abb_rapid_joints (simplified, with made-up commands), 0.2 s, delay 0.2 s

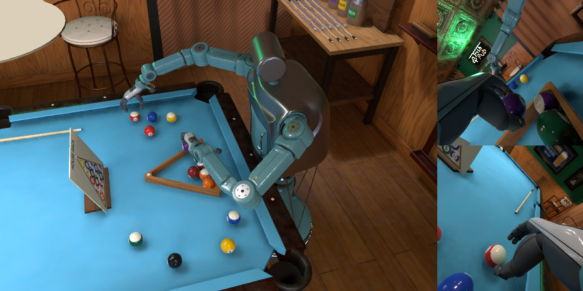R joints 98 53 -102 58 92 -39 7, 671 -459 838, 0 0 -100, 100 0 0, 63, tips 15 8 125, 21 86 126, 4 86 126. L joints 69 28 -80 106 62 -25 -2, 457 -91 846, 13 -48 -87, -21 84 -50, 51, tips 15 -13 125, 21 -79 125, 3 -78 125. Torso joints 222. Base. Camera 684 1186 2063, -21 -70 -68, -96 27 1
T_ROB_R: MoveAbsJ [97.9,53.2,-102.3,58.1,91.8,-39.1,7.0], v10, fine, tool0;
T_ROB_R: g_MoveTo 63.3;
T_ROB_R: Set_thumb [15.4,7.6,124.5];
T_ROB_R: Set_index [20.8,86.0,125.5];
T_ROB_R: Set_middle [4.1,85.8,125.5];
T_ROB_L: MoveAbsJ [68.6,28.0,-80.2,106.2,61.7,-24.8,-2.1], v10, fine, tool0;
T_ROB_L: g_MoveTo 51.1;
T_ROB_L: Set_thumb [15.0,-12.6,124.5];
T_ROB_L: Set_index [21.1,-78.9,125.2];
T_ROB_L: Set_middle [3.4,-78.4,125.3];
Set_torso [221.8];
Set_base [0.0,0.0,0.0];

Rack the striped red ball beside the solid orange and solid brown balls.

T_ROB_R: MoveAbsJ [95.5,52.5,-101.6,56.6,92.5,-37.0,6.1], v80, fine, tool0;
T_ROB_R: Set_thumb [15.3,7.7,124.5];
T_ROB_R: Set_index [20.8,85.9,125.6];
T_ROB_R: Set_middle [4.1,86.0,125.5];
T_ROB_L: MoveAbsJ [67.4,27.7,-81.5,104.1,62.3,-22.5,-4.3], v80, fine, tool0;
T_ROB_L: g_MoveTo 36.3;
T_ROB_L: Set_thumb [16.4,-26.2,122.5];
T_ROB_L: Set_index [20.9,-69.9,124.2];
T_ROB_L: Set_middle [3.8,-73.6,124.3];
Set_base [0.0,-0.1,0.0];
